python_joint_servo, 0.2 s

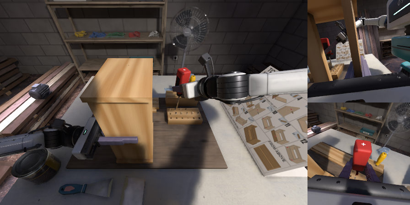R joints 115 44 -123 120 -142 45 85, 587 -119 216, 78 28 -57, 34 -94 1, 42. L joints 69 67 -104 113 8 46 51, 356 62 190, -1 -100 2, -100 1 0, 15. Torso joints 314. Base. Head 0 43. Camera 152 0 528, 73 0 -68, 0 -100 0
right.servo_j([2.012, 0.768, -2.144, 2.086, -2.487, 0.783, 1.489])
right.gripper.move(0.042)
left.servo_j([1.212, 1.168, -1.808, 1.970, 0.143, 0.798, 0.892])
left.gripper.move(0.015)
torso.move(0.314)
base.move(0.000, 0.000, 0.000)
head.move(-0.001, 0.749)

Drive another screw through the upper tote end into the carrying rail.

right.servo_j([1.958, 0.780, -2.112, 2.088, -2.517, 0.801, 1.483])
right.gripper.move(0.032)
left.servo_j([1.206, 1.162, -1.812, 1.960, 0.142, 0.799, 0.890])
left.gripper.move(0.000)
head.move(0.002, 0.749)
